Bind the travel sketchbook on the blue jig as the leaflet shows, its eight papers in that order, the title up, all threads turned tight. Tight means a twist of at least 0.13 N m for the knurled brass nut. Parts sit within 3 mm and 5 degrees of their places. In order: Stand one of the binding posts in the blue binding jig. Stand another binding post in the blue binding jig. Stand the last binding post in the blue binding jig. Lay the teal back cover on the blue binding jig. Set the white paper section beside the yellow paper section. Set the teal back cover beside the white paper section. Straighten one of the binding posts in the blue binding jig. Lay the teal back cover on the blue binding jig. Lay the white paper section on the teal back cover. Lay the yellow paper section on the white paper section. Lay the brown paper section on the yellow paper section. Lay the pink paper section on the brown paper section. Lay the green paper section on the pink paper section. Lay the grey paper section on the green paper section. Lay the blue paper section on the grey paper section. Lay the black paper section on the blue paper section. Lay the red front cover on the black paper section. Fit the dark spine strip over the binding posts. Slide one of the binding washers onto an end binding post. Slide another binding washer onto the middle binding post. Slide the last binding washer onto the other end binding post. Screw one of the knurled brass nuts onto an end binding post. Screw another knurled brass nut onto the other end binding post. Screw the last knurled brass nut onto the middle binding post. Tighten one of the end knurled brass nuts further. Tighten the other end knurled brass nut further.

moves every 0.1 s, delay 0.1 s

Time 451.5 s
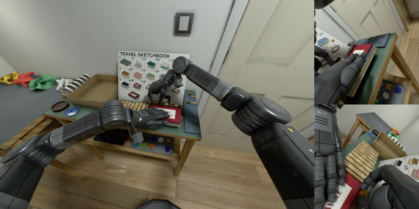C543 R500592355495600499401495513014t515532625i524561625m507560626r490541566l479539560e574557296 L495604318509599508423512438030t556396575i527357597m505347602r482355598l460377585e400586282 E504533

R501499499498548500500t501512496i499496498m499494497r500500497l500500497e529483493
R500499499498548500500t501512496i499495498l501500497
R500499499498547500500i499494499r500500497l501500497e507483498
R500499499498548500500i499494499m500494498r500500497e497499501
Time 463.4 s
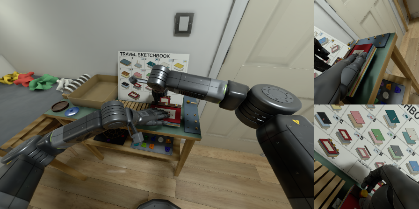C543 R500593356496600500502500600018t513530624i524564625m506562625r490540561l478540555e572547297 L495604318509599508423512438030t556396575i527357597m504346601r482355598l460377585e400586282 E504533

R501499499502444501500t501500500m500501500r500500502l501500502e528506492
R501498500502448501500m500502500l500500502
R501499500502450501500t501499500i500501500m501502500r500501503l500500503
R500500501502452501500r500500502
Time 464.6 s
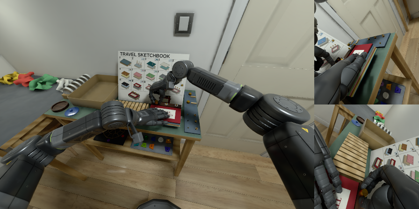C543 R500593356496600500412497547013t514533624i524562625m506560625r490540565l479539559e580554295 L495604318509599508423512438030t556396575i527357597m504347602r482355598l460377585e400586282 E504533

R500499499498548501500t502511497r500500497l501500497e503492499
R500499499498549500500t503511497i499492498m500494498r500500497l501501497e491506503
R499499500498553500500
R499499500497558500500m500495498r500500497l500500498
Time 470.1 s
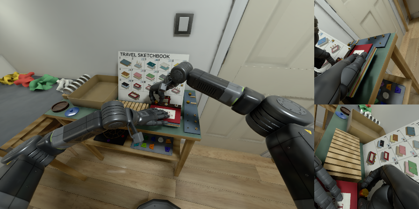C543 R500593355496600499415497553021t515529624i524564626m507565626r490540564l479539558e582556294 L495604319509599508423512438030t556396575i527357597m504347602r482355598l460377585e400586282 E504533

Rt500504500i500493500m500495500e478499506
R501500499501504500500t500501499i499497499m500499499
R502499500499535499500t500507498i499496498m499498498r500500499l500501499 Lm500523520
R502499499498547500500t501512496i499495497m499496497r500500497l500500497e530484492
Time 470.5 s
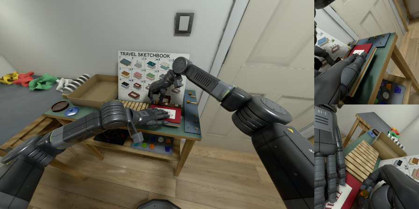C544 R500592355496600499401496517013t515531625i524559626m507560626r490540566l479539559e576556296 L495604318509599508423512438030t556396575i527357597m505347602r482355598l460377585e400585282 E504533

R501499499498548501500t501513496m499494497l501500497 Lm500523520
R500499499498548501500i499494498r500500497l501500497e509483497
R500499499498549500500t502509497m500494498r500500497l501501497e498490500
R500498500498550500500t502510497i498493498
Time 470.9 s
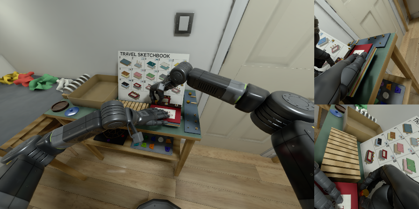C543 R500593355496600499429497571011t514534624i524559625m506560625r491540563l479539556e584550294 L495604318509599508423512438030t556396575i527357597m504347602r482355598l460377585e400585282 E504533

R500498500498555500500r500500497l500500498 Lm500522519
R500499500497560500500r500500497l500500498
R500499500497562500500t502511497l500500498e453489509
R500499500497563500500t502509497i499495498m500495498 Lm500522518
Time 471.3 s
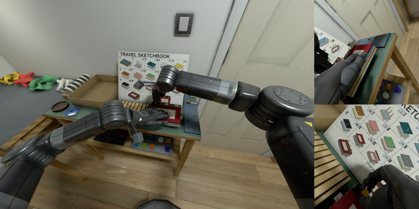C543 R500593355495600499491500600011t514534624i524559625m506560625r491540559l479540553e576547296 L495604319509599508423512438030t556396575i527357597m504346602r482355598l460377585e400586282 E504533

R501499500498563500500t501504499i500498499m500498499r500500501l500500501
R501499499498558499500t500500499i500501500m500501500e440499501
R501499499499522499500t501500500i500502500m500502500
R501498499501478500500t501499500i500503500m500502500
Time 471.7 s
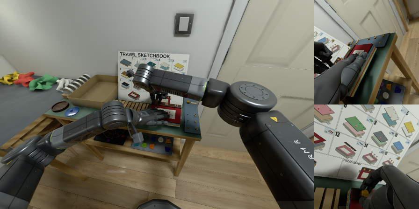C543 R500593355495600500566503575013t513532624i524559625m506560625r491540559l479540553e556546298 L495604319509599508423512438030t556396575i527357597m504347602r482355598l460377585e400586282 E504533

R502499499502447501500t501498500i500503500m500502500e554500499
R503499499503437501500m500502500 Lm500522519
R501500499503436500500
R500500499503437500500i500502500r500500501l500500501e547510491
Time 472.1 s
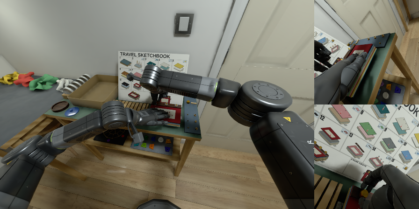C543 R500593355495600499526502597018t515530624i524563625m506563625r491540559l479540554e568545297 L495604319509599508423512438030t556396575i527357597m504347602r482355598l460377585e400586282 E504533

R500499499503441501500r500500503l500499503e537506491
R501498500503446501500t500499501m500501500r499500503l500499504
R501499500503450501500r499501503
R500499500502451501500r500501504l500500503
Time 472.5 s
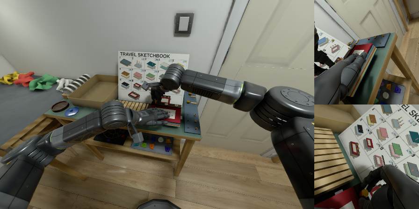C543 R500593355496600499452499588020t515530624i524564625m506564625r491540562l479539556e582548294 L495604319509599508423512438030t556396575i527357597m504346602r482355598l460377585e400586282 E504533

R500499500502451501500r500500502
R501499500502450501500r500500502
R501500500503449501500
R500500499503455501500r500500501
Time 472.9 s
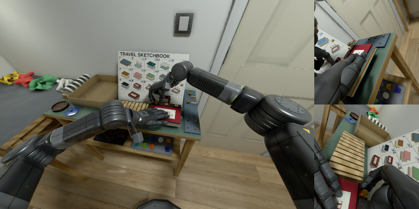C543 R500593355496600499409497542021t515529625i524565625m506565625r490540565l478539559e580555295 L495604319509599508423512438030t556396575i527357597m504346602r482355598l460377585e400586282 E504533

R499500499502472501500t500499500
R500500499
hold
Lm500523519
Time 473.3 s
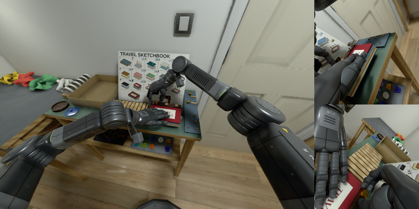C543 R500593355495600499400495502021t515529625i524565625m506565625r490540566l478539559e571557297 L495604318509599508423512438030t556396575i527357597m504346602r482355598l460377585e400586282 E504533

hold
Rt500499500 Lm501523519
hold
R502499500
Rt500504500i499495500m500496500
R502499500
Rt500505500i500495500m500496500
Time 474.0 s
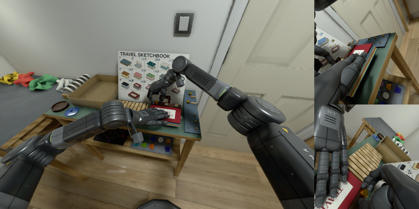C543 R500593355495600500400495502020t515529624i524564625m506564625r490540566l478539559e571557297 L495604319509599508423512438030t556396575i527357597m505347602r482355598l460377585e400585282 E504533

Rt500504500i500499500m500495500
Rt500502499i500498499m500499499
Rt501510497i499494498m500496498r500500499l501501499 Lm500522519
Rt501516495i498490497m500494497r500500497l501501497
Rt501515495i498491497m500493497
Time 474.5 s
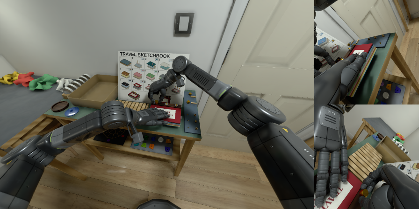C543 R500593355495600500400495502012t516534624i524561625m506561625r490540565l479539559e571557297 L495604318509599508423512438030t556396575i527357597m505347602r482355598l460377585e400585282 E504533

R501499499500506500500i498491497m500493497r500500497e507495500
R501499500499523500500r500500497l500500498
R501499500498539500500l500500498e534486493
R501499499498548500500r500500497l500500498
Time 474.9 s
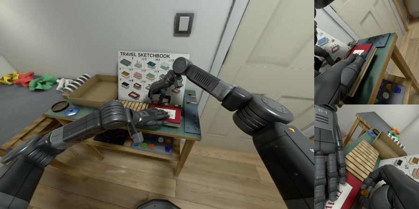C543 R501593355496600499402496519011t514534624i524560625m506560625r490540561l479540555e575556296 L495604318509599508423512438030t556396575i527357597m504346602r482355598l460377585e400586282 E504533

R501499499498548500500t503516495i498491497m499492497r500500497l500501498
R500499500498548500500t504518494i498490497m499491497l500501498
R500499500498548501500t504515495m499492497r500501498l500501498e501487499
R500499500498550501500t504514495i499491497m500493497r500501498l500501498
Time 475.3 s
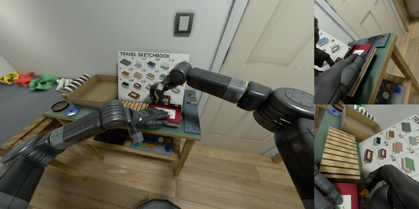C543 R500593355496600499431498572011t514534624i524560625m506560625r490540558l478541553e584548294 L495604319509599508423512438030t556396575i527357597m504346602r482355598l460377585e400585282 E504533

R500499500497554500500
R500499501497558500500r499501499
R500498500498552500500
R501498500499539500500t504516494r500502499
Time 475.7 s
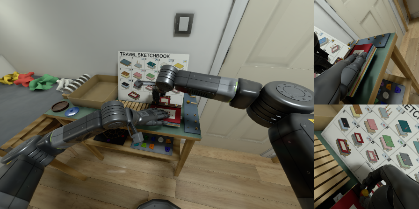C543 R500593355495600499494501600011t514534624i525559625m506559625r490541557l478542551e578544295 L495604319509599508423512438030t556396575i527357597m504346602r482355598l460377585e400586282 E504533

R501498500499527500500t505519493i497491497m500492497
R501498500499522500500t505517494i497492497m500493497e480495502 Lm500523519
R501498500499521500500
R501499500499521500500t506519494i498491497
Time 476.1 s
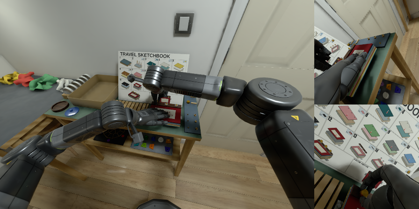C543 R500593355495600500531502595011t514533624i524559625m507559625r490543556l478542551e568543297 L495604319509599508423512438030t556396575i527357597m504347602r482355598l460377585e400586282 E504533

R501499500498530500500t506522492i498490496m499492496
R501499500497545500500t507523491i498489496m499491496
R501499500498543500500e452501500
R501499499499526499500 Lm501522518
